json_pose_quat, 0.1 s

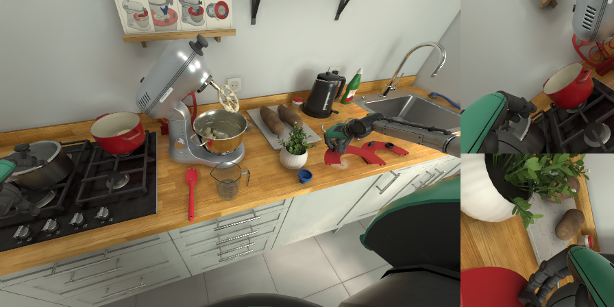R 461 -642 1008, 0 -48 -88, 97 23 -12, 6, tips 15 33 124, 24 55 125, 5 55 125, -10 43 56, -22 42 51. L 479 305 1165, 43 -5 -90, -90 8 -43, 96, tips 15 12 123, 21 -106 124, 4 -106 125, -13 -107 122, -28 -104 102. Base. Head -21 43. Camera 78 -29 1514, 68 -25 -69, -35 -94 0
{"right": {"position": [0.461, -0.642, 1.008], "rotation": [0.152, 0.591, 0.768, -0.196], "gripper": 0.006, "thumb": [0.015, 0.033, 0.124], "index": [0.024, 0.055, 0.125], "middle": [0.005, 0.055, 0.125], "ring": [-0.010, 0.043, 0.056], "little": [-0.022, 0.042, 0.051]}, "left": {"position": [0.479, 0.305, 1.165], "rotation": [0.145, -0.658, 0.721, -0.164], "gripper": 0.096, "thumb": [0.015, 0.012, 0.123], "index": [0.021, -0.106, 0.124], "middle": [0.004, -0.106, 0.125], "ring": [-0.013, -0.107, 0.122], "little": [-0.028, -0.104, 0.102]}, "base": [0.000, 0.000, 0.000], "head": [-0.358, 0.758]}

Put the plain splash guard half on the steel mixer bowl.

{"right": {"rotation": [0.151, 0.590, 0.768, -0.197], "gripper": 0.000, "thumb": [0.017, 0.059, 0.113], "index": [0.021, 0.042, 0.119], "middle": [0.005, 0.042, 0.117], "ring": [-0.011, 0.044, 0.055], "little": [-0.021, 0.042, 0.051]}, "base": [0.000, 0.000, 0.001]}
